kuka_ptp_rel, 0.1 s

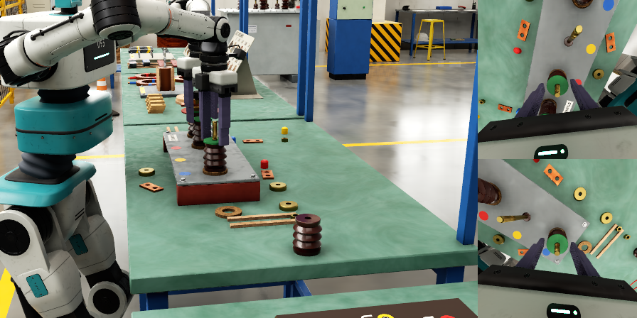R joints 114 23 -109 94 -69 79 21, 460 -82 148, 0 0 -100, 71 -71 0, 68. L joints 111 41 -102 119 -75 85 30, 378 144 147, 0 0 -100, -71 -71 0, 68. Torso joints 370. Base. Camera 761 -1531 532, -16 95 -28, 99 17 0

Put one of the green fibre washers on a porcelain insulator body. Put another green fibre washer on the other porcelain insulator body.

R: PTP_REL {A1 0.80, A2 -0.13, A3 -0.20, A4 -0.22, A5 0.79, A6 0.18, A7 -0.30}
L: PTP_REL {A1 0.23, A2 0.02, A3 0.19, A4 -0.09, A5 0.31, A6 0.24, A7 -0.08}
